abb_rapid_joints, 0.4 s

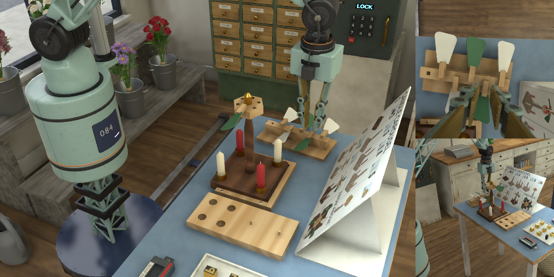R joints -13 43 100 2 38 106, 804 181 945, -1 2 -100, 100 -8 -1, 23. Torso joints 157. Camera 1117 -873 1666, -44 68 -58, 86 50 -7
MoveAbsJ [-12.6,42.9,99.7,2.1,37.7,105.8], vmax, fine, tool0;
g_MoveTo 22.8;
Set_torso [156.6];

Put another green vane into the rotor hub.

MoveAbsJ [-12.7,43.2,100.2,2.9,36.2,105.2], vmax, fine, tool0;
